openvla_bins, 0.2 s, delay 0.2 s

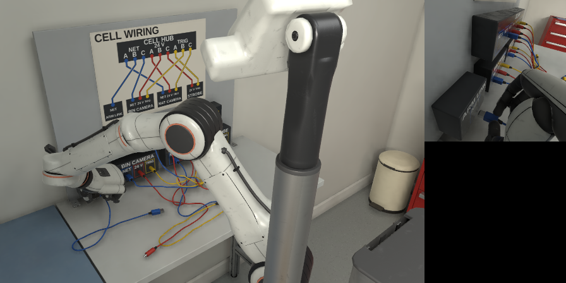R -359 177 1199, -27 64 72, 76 -32 57, 1, tips 25 51 154, 26 82 156, 10 64 88, -15 62 79, -32 60 71. Base. Camera 772, 1 -88 -47

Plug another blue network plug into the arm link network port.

127 129 128 127 139 135 0 129 131 126 129 125 126 128 128 128 128 128 128 128 127 129 128 128 128
